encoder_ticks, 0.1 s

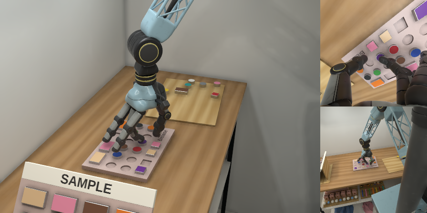R joints 4 46 14 104 -20 35 -14, 697 66 44, -5 -4 -100, 79 61 -6, 31, tips 0 -29 176, 30 124 158, 0 25 176, -30 124 157. Torso joints 534. Camera 584 1146 694, 7 -89 -46, -100 -9 3
2091,2571,2204,3236,1815,2448,1885,31,0,-29,176,30,124,158,0,25,176,-30,124,157,534

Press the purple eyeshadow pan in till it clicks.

2090,2566,2204,3234,1817,2466,1884,37,0,-29,176,30,124,157,0,31,181,-30,125,157,533
